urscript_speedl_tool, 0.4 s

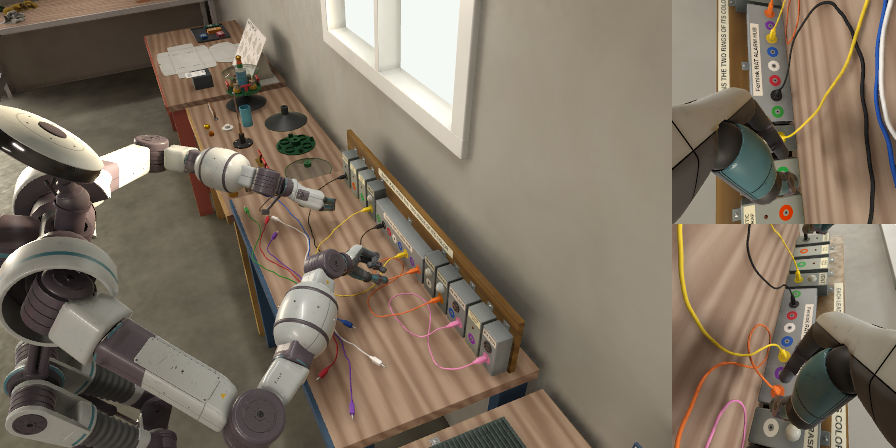R 63 1106 1190, 78 62 4, -3 -3 100, 10, tips 22 37 153, 23 80 155, 9 55 93. L -108 1114 1568, 42 64 64, -85 3 52, 10, tips 21 -37 154, 23 -80 155, 9 -54 92. Base. Camera 1194, -4 61 79, 100 7 0

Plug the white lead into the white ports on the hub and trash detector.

speedl(in_tool([0.014, -0.136, -0.019, 0.35, 0.00, 0.30]), a=5) # right
rq_move(234) # right
set_thumb([0.000, 0.000, 0.000]) # right
set_index([0.000, 0.000, 0.000]) # right
set_middle([0.000, 0.000, 0.000]) # right
speedl(in_tool([0.022, 0.084, -0.030, -0.56, -0.02, -0.46]), a=5) # left
rq_move(233) # left
set_thumb([0.000, 0.000, 0.000]) # left
set_index([0.000, 0.000, 0.000]) # left
set_middle([0.000, 0.000, 0.000]) # left
set_base([0.000, 0.000, 0.000])
